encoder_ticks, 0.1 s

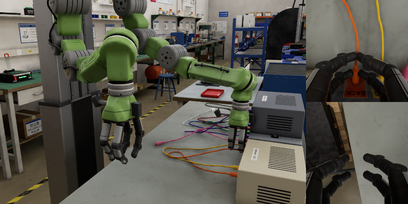R joints 35 -33 86 56 54 -140 -63, 381 -408 189, -1 -1 -100, 13 99 -1, 23, tips 18 -20 147, 18 19 147, -18 19 147, -18 -20 147. L joints -15 24 32 28 33 -103 -43, 587 63 51, -2 0 -100, 0 100 0, 0, tips 18 4 145, 18 -6 145, -18 -13 146, -18 9 145. Torso joints 802. Base. Camera 719 -964 487, -40 88 -25, 91 41 -2
2443,1674,3027,2685,2660,450,1327,23,18,-20,147,18,19,147,-18,19,147,-18,-20,147,1882,2323,2412,2364,2418,880,1554,0,18,4,145,18,-6,145,-18,-13,146,-18,9,145,802,0,0,2048

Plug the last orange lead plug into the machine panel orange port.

2355,1683,3033,2669,2655,461,1522,25,18,-21,147,18,20,147,-18,20,147,-18,-21,147,1883,2323,2414,2364,2420,877,1553,19,19,20,146,18,-19,146,-18,-19,147,-18,19,146,801,0,0,2048
